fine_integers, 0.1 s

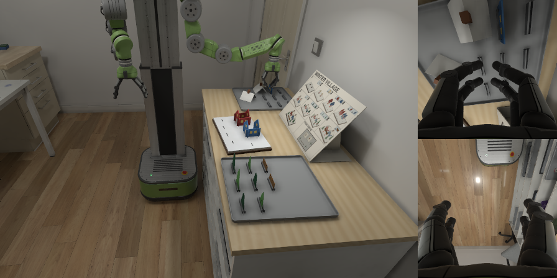R 367 -124 1006, 0 0 -100, 0 100 0, 126, tips 18 -74 147, 18 74 147, -18 74 147, -18 -74 147. L 137 677 951, 0 0 -100, 22 98 0, 16, tips 18 16 147, 18 -16 146, -18 -16 147, -18 15 146. Base. Camera 1531 128 1524, -82 10 -57, 11 99 3
36673,-12439,100644,0,-31401,-4,12610,1842,-7383,14668,1842,7364,14673,-1842,7365,14673,-1842,-7365,14673,13695,67681,95088,3402,31215,-56,1557,1789,1590,14659,1842,-1567,14647,-1842,-1557,14687,-1842,1484,14650,0,0,0

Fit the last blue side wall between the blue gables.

36678,-12440,100634,0,-31402,16,12610,1842,-7381,14669,1842,7362,14675,-1842,7362,14674,-1842,-7362,14674,10408,70648,94560,1366,31434,3,1555,1785,1596,14658,1842,-1559,14652,-1842,-1567,14683,-1842,1530,14632,1,1,0
